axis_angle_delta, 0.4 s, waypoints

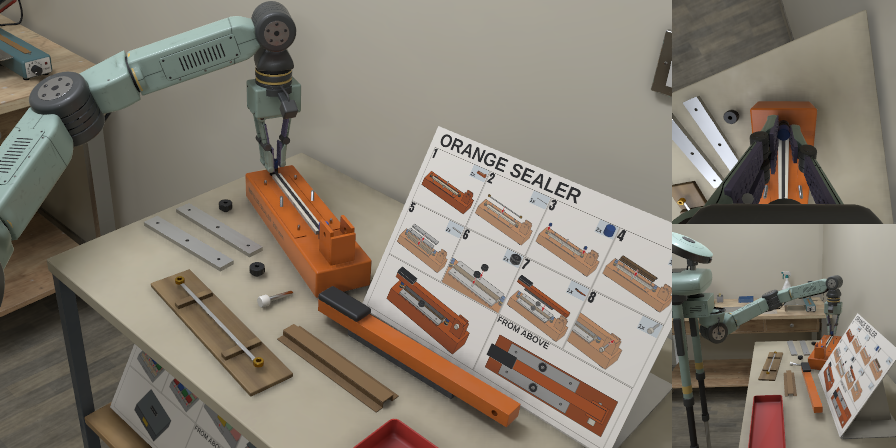R 828 -1 930, 0 0 -100, 92 -39 0, 14. Base. Camera -86 -970 1630, 63 56 -53, 68 -73 3

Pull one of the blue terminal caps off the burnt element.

position: 0.0 0.0 1.2; rotation: -0.49 -0.84 -0.24 0.1; gripper: 0.8
base: -0.1 0.0 0.0
